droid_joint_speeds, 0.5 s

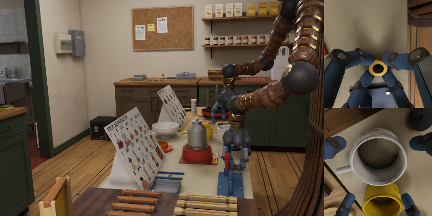R joints 80 50 -127 127 38 -91 39, 401 -209 914, 0 0 -100, 93 35 0, 147, tips 0 -83 179, 83 0 179, 0 84 179, -83 0 179. L joints 79 52 -140 116 31 -74 101, 359 221 800, 0 0 -100, -81 -59 0, 28, tips 0 24 177, 23 0 177, 0 -24 177, -24 0 177. Torso joints 552. Base. Camera 382 1612 1337, 22 -96 -19, -98 -22 -3

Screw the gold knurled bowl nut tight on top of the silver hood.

[0.00, 0.00, 0.00, 0.00, 0.00, 0.00, 0.00, 0.24, 0.000, 0.000, 0.000, 0.000, 0.000, 0.000, 0.000, 0.000, 0.000, 0.000, 0.000, 0.000, 0.08, 0.04, 0.16, 0.33, 0.10, -0.31, 0.24, 0.93, 0.000, 0.000, 0.000, 0.000, 0.000, 0.000, 0.000, 0.000, 0.000, 0.000, 0.000, 0.000, 0.000, 0.000, 0.000, 0.000]
